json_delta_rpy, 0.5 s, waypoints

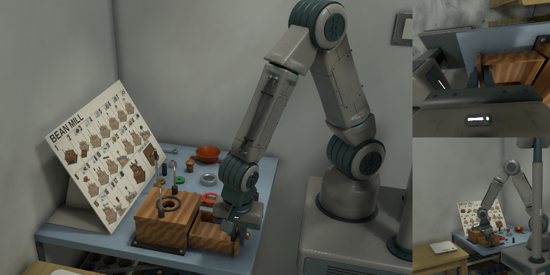R 316 214 37, 1 -21 -98, 100 0 1, 12. Camera 169 1090 767, 23 -86 -46, -97 -26 1

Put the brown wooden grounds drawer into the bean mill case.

{"arm": {"position": {"x": 12.6, "y": 0.1, "z": -0.5}, "rotation": {"roll": 0.0, "pitch": -0.1, "yaw": 0.0}, "grip": 0.00}}
